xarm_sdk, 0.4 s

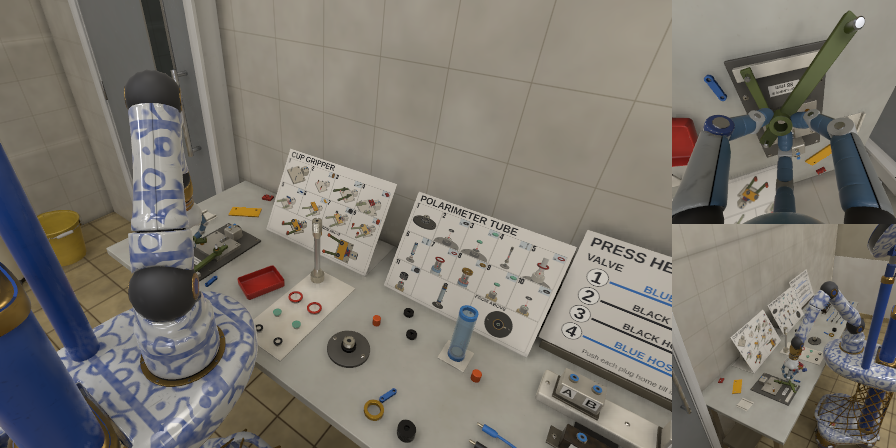R 341 380 910, 16 21 -97, 61 75 26, 19, tips 0 -22 146, 13 9 144, -12 8 143. Base. Camera -164 -531 1631, 66 49 -57, 61 -79 2
arm.set_servo_cartesian([340.6, 380.1, 910.4, 164.9, -0.6, 141.1])
arm.set_gripper_position(112)
arm.move_thumb(0.0, -22.2, 145.8)
arm.move_index(12.7, 9.2, 143.6)
arm.move_middle(-11.5, 8.4, 143.1)
base.move(0.0, 0.0, 0.0)

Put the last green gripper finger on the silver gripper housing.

arm.set_servo_cartesian([396.2, 438.2, 895.4, 178.2, 1.4, 166.2])
arm.set_gripper_position(24)
arm.move_thumb(0.0, -0.1, 134.0)
arm.move_index(3.7, -8.0, 134.7)
arm.move_middle(-4.6, -6.5, 136.2)
